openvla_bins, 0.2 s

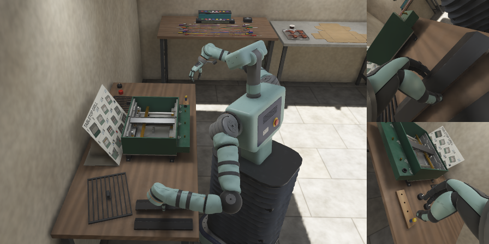R 82 -282 2009, -1 80 59, -87 28 -40, 27, tips 12 20 104, 17 59 105, 3 59 105. L -89 377 1416, 0 81 58, 0 58 -81, 51, tips 13 -8 105, 18 -71 105, 3 -72 105. Base. Camera 1176, 1 -81 -59

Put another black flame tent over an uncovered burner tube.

128 128 128 128 128 128 85 128 128 128 128 128 128 128 128 128 123 99 138 128 128 128 115 128 128 128 128 128 128 128 128 128 128 128 128
